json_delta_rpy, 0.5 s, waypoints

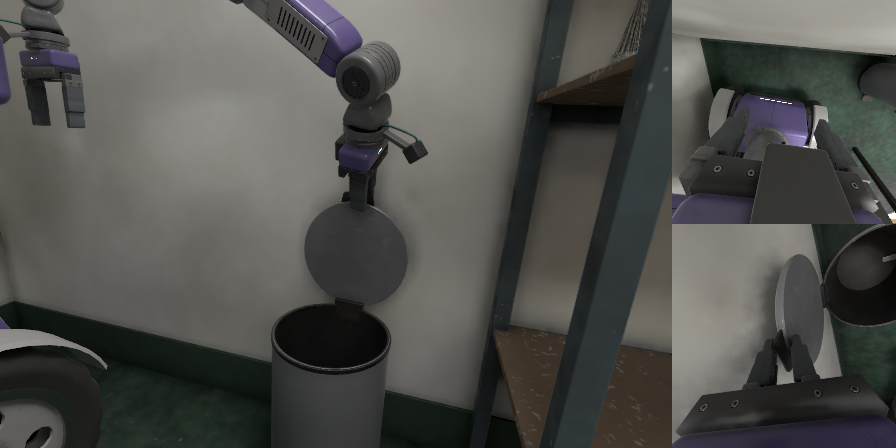R 439 -610 524, 48 13 -87, -88 10 -47, 23. L 296 -24 630, 0 0 -100, 0 -100 0, 94. Camera -167 -799 642, 90 35 -26, 38 -92 5

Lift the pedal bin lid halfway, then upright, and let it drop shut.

{"right": {"position": {"x": -3.7, "y": -0.4, "z": -1.0}, "rotation": {"roll": -0.1, "pitch": -0.4, "yaw": -0.3}}, "left": {"position": {"x": 0.0, "y": -0.1, "z": -0.1}}}
